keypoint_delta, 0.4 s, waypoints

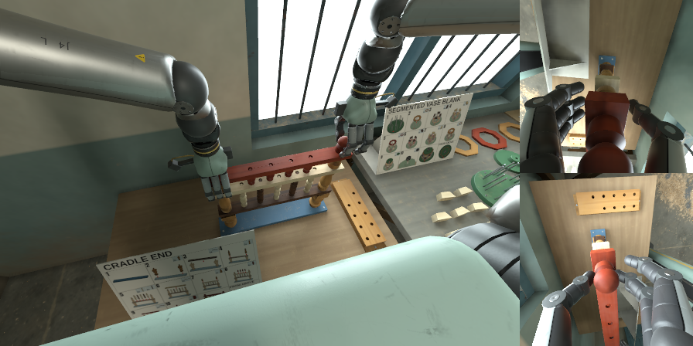R 240 416 395, 3 99 -11, 23 -11 -97, 25, tips 0 -25 147, 23 35 147, 0 18 148, -23 35 147. L -119 485 306, 0 100 0, -24 0 97, 61, tips 0 40 145, 23 -41 147, 0 -39 146, -23 -41 146. Base. Head -14 55. Camera 1548, 0 82 57, 100 0 0

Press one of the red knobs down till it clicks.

R501502499503498486496502515t500502500i500500500m500495499r500500500 L500519499500500495498499504t500500500i500502500m500500500r500502500 B500500500
